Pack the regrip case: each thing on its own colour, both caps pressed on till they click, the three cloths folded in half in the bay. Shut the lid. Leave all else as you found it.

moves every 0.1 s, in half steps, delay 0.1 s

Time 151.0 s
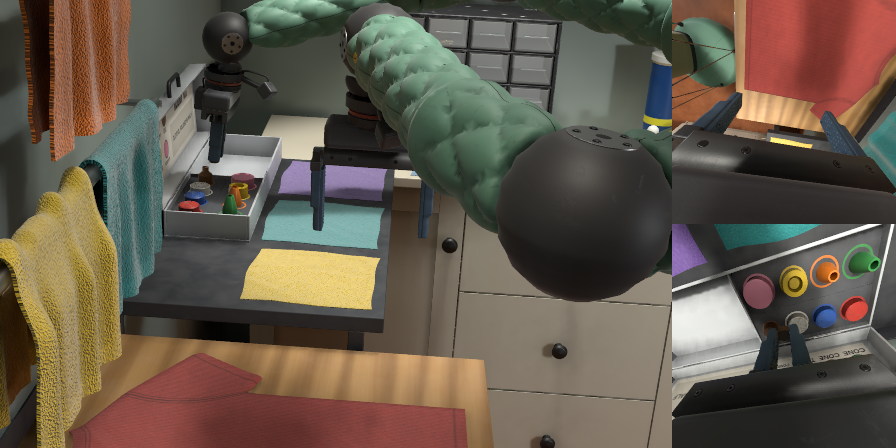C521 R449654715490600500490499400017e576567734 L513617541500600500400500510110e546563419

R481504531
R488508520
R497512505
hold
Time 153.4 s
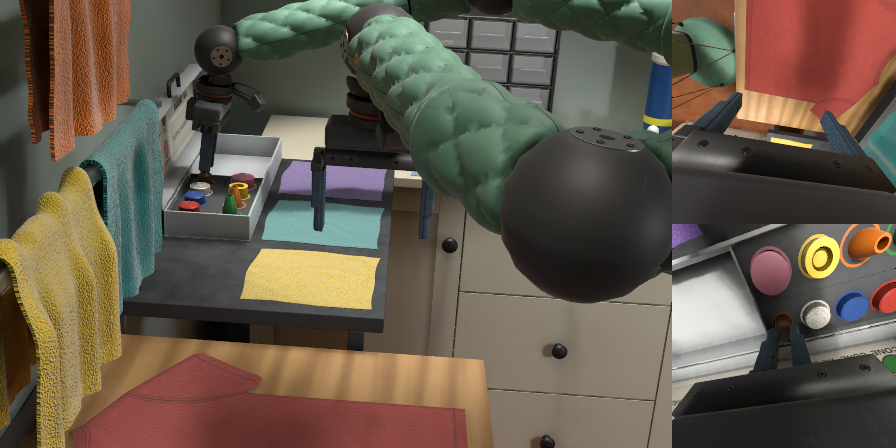C521 R445661720489599501490500400017e573572732 L513617541500600500400500510110e546563419

R504528499
hold
R504524499
hold
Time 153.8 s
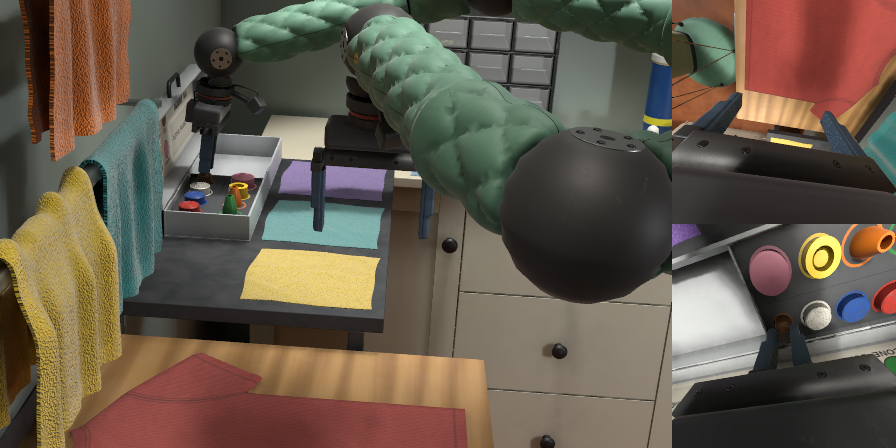C521 R445662720489599501490500400017e573573732 L513617541500600500400500510110e546563419

hold
R506528501
R506534501e478516482
Re482516484
hold
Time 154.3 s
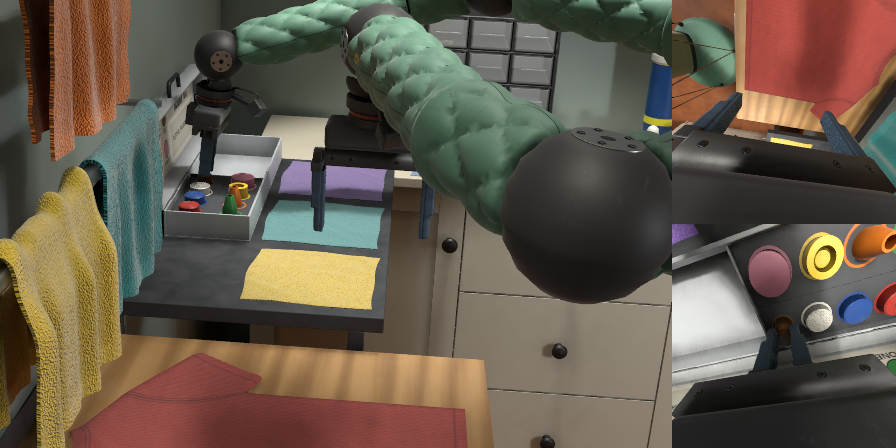C521 R445663720489599501490500400017e573572732 L513617541500600500400500510110e546563419

hold
hold
R504518499
R504510499
R504502499
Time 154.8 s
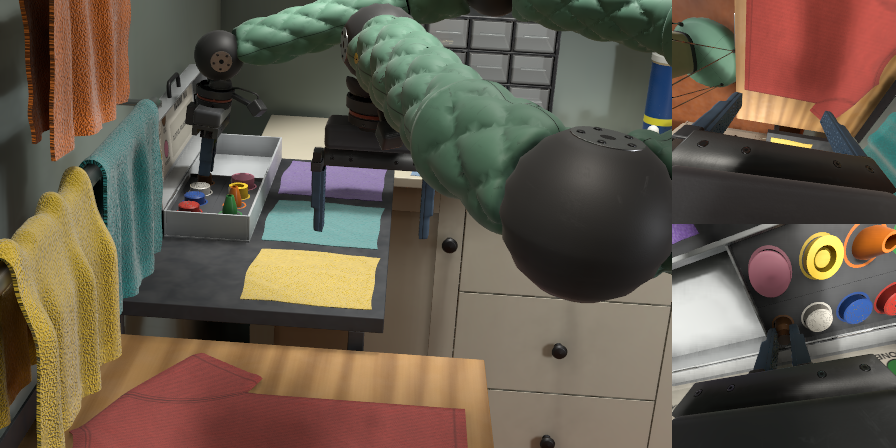C521 R445663720489599501490500400017e573572732 L513617541500600500400500510110e546563419

R504494499500500500510
R504494499500500500507
R503494497
hold
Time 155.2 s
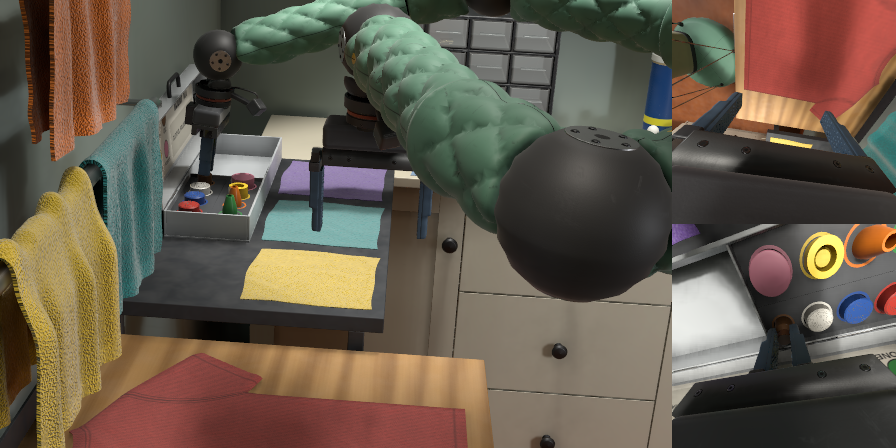C521 R445663720490599501490500400023e573572732 L513617541500600500400500510110e546563419

R503490497
R503482497
R503474497
R503468497
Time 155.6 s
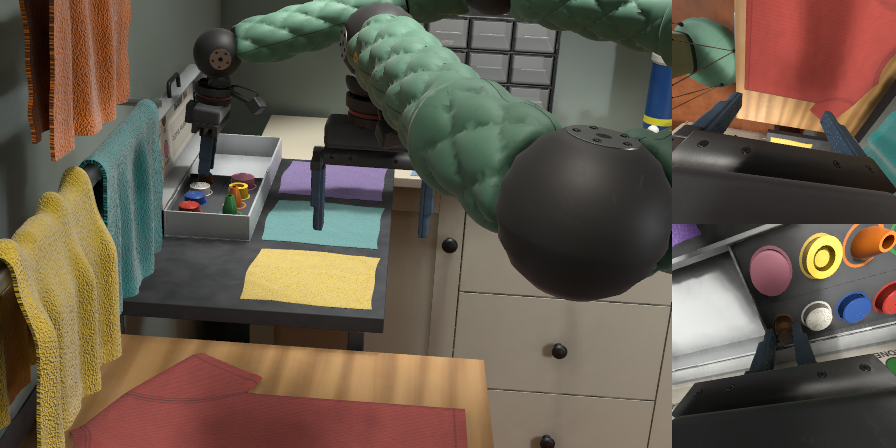C521 R445661720490599501490500400024e573572732 L513617541500600500400500510110e546562419

R502468499501500502476
R497476500502500509500e488496492
R494486499501500514500
R493490501502500519500
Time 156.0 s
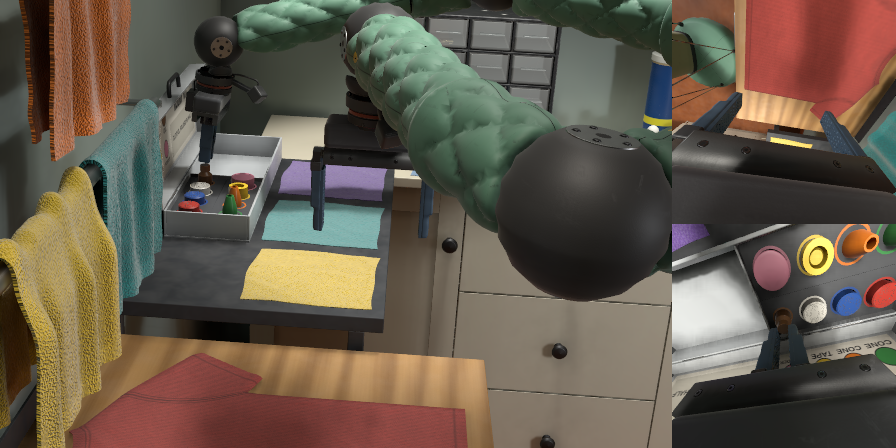C521 R444656720487599501490500400003e575569733 L513617541500600500400500510110e546563419

R494492499502500519500
R497492500502500512500
hold
hold
